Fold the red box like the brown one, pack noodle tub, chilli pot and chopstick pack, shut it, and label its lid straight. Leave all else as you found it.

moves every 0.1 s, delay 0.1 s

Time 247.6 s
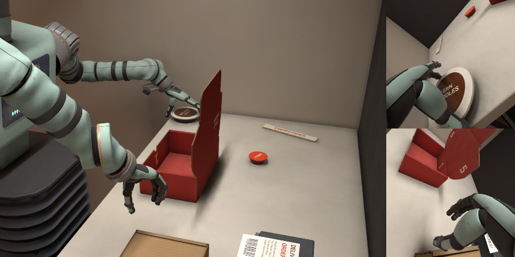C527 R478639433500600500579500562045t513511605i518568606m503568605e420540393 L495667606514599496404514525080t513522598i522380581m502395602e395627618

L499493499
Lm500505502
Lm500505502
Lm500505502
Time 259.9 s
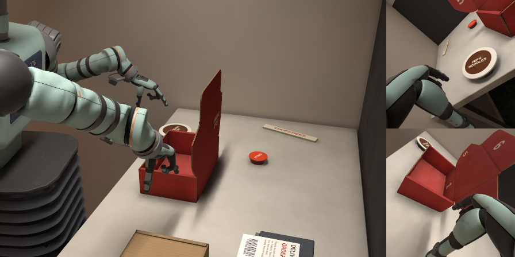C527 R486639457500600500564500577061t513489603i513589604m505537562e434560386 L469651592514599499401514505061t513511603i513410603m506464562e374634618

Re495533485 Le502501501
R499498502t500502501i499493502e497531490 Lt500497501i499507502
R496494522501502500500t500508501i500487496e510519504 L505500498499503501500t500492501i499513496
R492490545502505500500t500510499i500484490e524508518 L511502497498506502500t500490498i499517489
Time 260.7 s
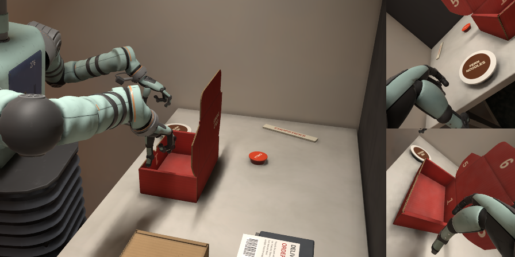C527 R483635486500600501571499570033t513506604i513567592m505537562e449573398 L477653590508599493402509518031t513492594i513434591m506464562e384631622

R494495550502506501500t499502488i500498500 L514501495497507503500t500499501i501503499
R495497550502506500500t500508491 L514502495497507503500t500503501i500502500
R497498549502506500500t500501500i500497499 L515502496497508503500t500498499i500498500
R497498548502506501500t500498500i500499500 L515502496497508503500t500494497i500502500m500500499
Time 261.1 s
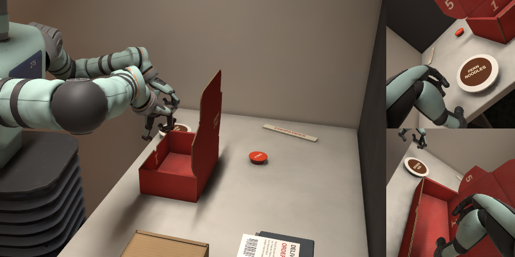C527 R482634508499600504578499563027t513511593i513565591m505537562e460574419 L483655588501599488404505529028t513490593i513435591m506464562e393629624

R498500546503510501500t500502498 L514502496497507503500t500500498i500501500m499500500
R499504545505516501500t500502496 L514502495497507503500t500499499i500501500m500500501
R500511544506521502500t500504498 L515502495497508503500t500499500i500499500e523503496
R502519542506523502500t500503499 L515502496497508502500
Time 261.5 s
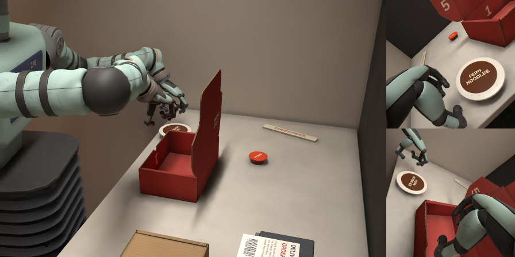C527 R483637530498599510590498544027t513511591i513564592m505537562e464577442 L490657586494598484408501540024t513487591i513436591m505464562e403629624

R505527541506524502500t501503500 L515502496497507502500
R506534541506525502500 L514502495497507503500
R507538540506525502500t500501500 L508500496
R507538537506523502500e478531553 L502498498500501500500
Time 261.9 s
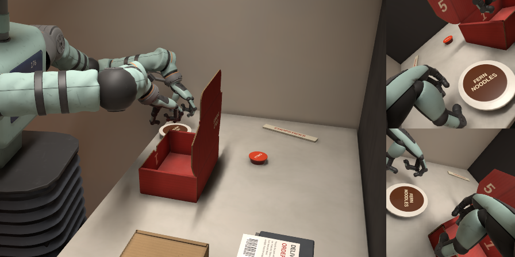C527 R486651549499598519600499507024t514514591i513564592m505537562e460589466 L496658584489597480413500549024t513486591i513435591m506464563e412629622

R503525522504515501500
R500507506
R500500498501501499500 L498498499500500500500
hold
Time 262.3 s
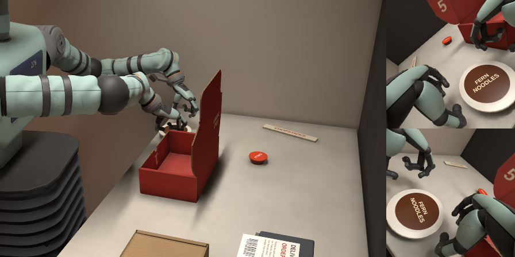C527 R487658555501597522600500494023t513515591i513564592m505537562e456594475 L496658585489597481413500549024t513486591i513435591m506464563e412629622

hold
hold
hold
R499498499e499508499 L499498499
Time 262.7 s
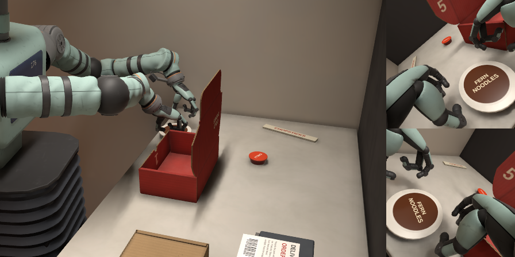C527 R487658555501597523600500494023t513514591i513564592m505537562e456594475 L496658585489597481413500549024t513486591i513435591m506464563e412629622

R499498499e497524496
Re494536494
Re490539496
Re486538499
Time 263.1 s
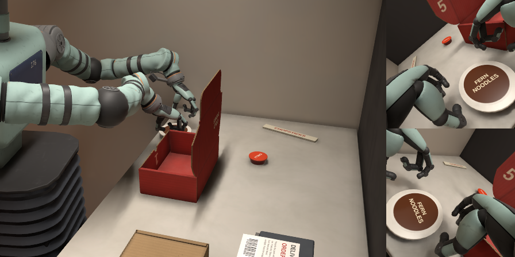C527 R487658555501597522600500494023t513514591i513564592m505537562e453608473 L496658585489597481413500549024t513486591i513435591m506464563e412629622

R499501499e485532502 L499501499
R500511499e491517503 L500510498
R501519500e497502504 L501518498
R501519500e500495505 L501520498
